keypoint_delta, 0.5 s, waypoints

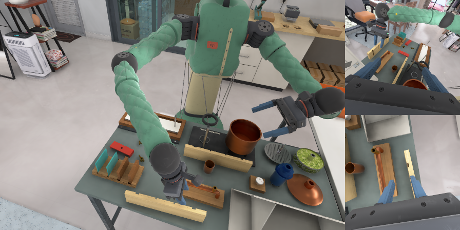R 79 655 287, 35 93 -8, -24 0 -97, 42. L 340 457 468, -87 50 0, -2 -3 100, 110. Base. Camera 1525, 4 69 73, 100 -6 0

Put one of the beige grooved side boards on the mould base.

R439493485499501502500501502 L499500500501500500501500500 B500500500
